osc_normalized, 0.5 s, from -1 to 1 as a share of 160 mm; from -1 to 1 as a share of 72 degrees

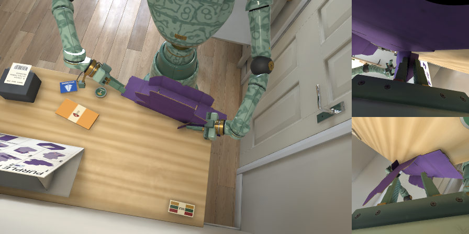R 498 -182 98, 9 84 -54, -63 -37 -68, 50. L 557 137 30, 0 -91 -42, 99 5 -10, 15. Base. Camera 933 38 948, -40 3 -92, -21 97 13

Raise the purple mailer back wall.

[0.063, 0.162, -0.133, 0.205, 0.602, -0.314, 0.10, 0.000, 0.000, 0.000, 0.000, 0.000, 0.000, 1.00, 0.000, 0.000, 0.000]
